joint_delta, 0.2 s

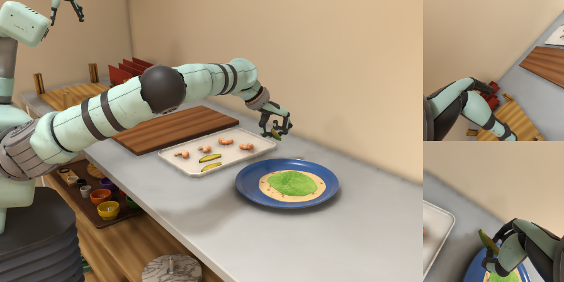R joints 131 72 -117 80 -111 66 -135, 692 -346 80, 0 1 -100, 91 -41 0, 7, tips 14 25 90, 15 52 91, 5 37 53. L joints 45 135 9 93 158 -102 52, 425 367 346, 0 0 -100, -100 0 0, 81, tips 13 10 103, 18 -89 104, 3 -90 105. Torso joints 118. Base. Camera -76 -1178 552, 52 76 -39, 82 -58 -5

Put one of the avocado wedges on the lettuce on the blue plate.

R496541486485489513501493t501505498i501494498m500500500 L499500500500500500500500 B500500500
